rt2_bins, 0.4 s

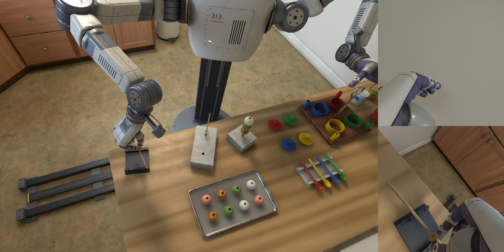R 541 -268 91, -22 16 -96, 57 -78 -26, 0, tips 15 37 125, 16 57 126, 7 44 71, -10 40 63, -22 39 57. L 371 443 295, 87 -48 -6, -46 -78 -42, 96, tips 15 12 123, 21 -106 124, 4 -106 125, -13 -107 122, -28 -104 102. Base. Camera 921 -96 755, -59 -1 -81, -9 99 5

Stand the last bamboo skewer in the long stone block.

0 130 163 133 166 97 157 255 128 128 128 128 128 128 128 128 128 128 128 128 128 128 128 128 128 128 128 128 128 0 128 128 128 128 128 128 128 128 128 128 128 128 128 128 128 128 128 128
